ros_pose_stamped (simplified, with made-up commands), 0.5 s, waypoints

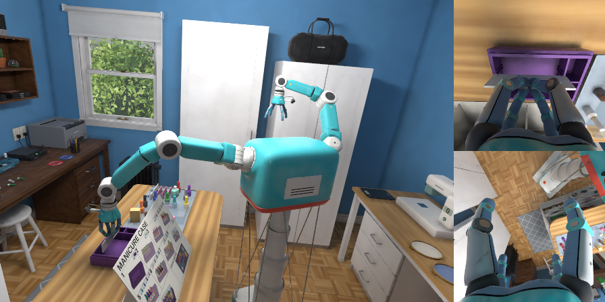R 394 -141 523, 0 0 -100, 0 100 0, 126, tips 0 -73 123, 72 0 123, 0 72 123, -72 0 123. L 39 816 99, -2 2 -100, 93 36 -1, 3, tips 0 8 123, 9 0 122, 0 -9 123, -9 0 122. Base. Camera -978 747 824, 87 -37 -33, -36 -93 8
right_pose: {position: {x: 0.3942, y: -0.1415, z: 0.5230}, orientation: {x: 0.000, y: -1.000, z: -0.001, w: 0.001}}
right_gripper: {position: 0.1261}
right_thumb: {thumb_x: 0.0000, thumb_y: -0.0726, thumb_z: 0.1232}
right_index: {index_x: 0.0724, index_y: 0.0000, index_z: 0.1233}
right_middle: {middle_x: 0.0000, middle_y: 0.0724, middle_z: 0.1233}
right_ring: {ring_x: -0.0724, ring_y: 0.0000, ring_z: 0.1233}
left_pose: {position: {x: 0.0389, y: 0.8159, z: 0.0987}, orientation: {x: -0.568, y: -0.823, z: -0.004, w: 0.012}}
left_gripper: {position: 0.0035}
left_thumb: {thumb_x: 0.0000, thumb_y: 0.0083, thumb_z: 0.1226}
left_index: {index_x: 0.0087, index_y: 0.0000, index_z: 0.1224}
left_middle: {middle_x: 0.0000, middle_y: -0.0086, middle_z: 0.1232}
left_ring: {ring_x: -0.0090, ring_y: 0.0000, ring_z: 0.1224}
base: {forward: 0.0000, left: 0.0000, turn_left: 0.000}

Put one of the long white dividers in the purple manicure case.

right_pose: {position: {x: 0.3943, y: -0.1415, z: 0.5230}, orientation: {x: 0.000, y: -1.000, z: -0.001, w: 0.002}}
left_pose: {position: {x: 0.0392, y: 0.8165, z: 0.0703}, orientation: {x: -0.568, y: -0.823, z: -0.004, w: 0.012}}
left_gripper: {position: 0.0000}
left_thumb: {thumb_x: 0.0000, thumb_y: -0.0022, thumb_z: 0.1168}
left_index: {index_x: -0.0067, index_y: 0.0000, index_z: 0.1134}
left_middle: {middle_x: 0.0000, middle_y: 0.0082, middle_z: 0.1129}
left_ring: {ring_x: 0.0051, ring_y: 0.0010, ring_z: 0.1144}
base: {forward: 0.0001, left: 0.0000, turn_left: 0.000}
